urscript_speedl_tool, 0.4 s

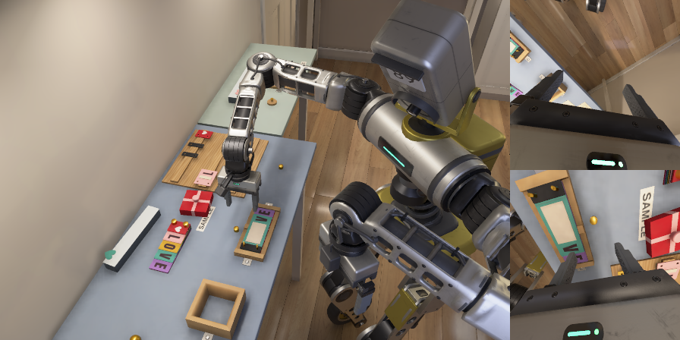R -82 882 797, 0 100 0, -96 0 29, 70. L 128 684 416, 0 100 0, 40 0 -92, 110. Base. Camera 952, -3 68 73, 100 5 0

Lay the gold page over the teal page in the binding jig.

speedl(in_tool([-0.184, 0.103, 0.025, 0.00, 0.00, 0.00]), a=5) # right
rq_move(93) # right
speedl(in_tool([0.000, 0.000, 0.000, 0.00, 0.00, 0.00]), a=5) # left
rq_move(0) # left
set_base([0.000, 0.000, 0.000])
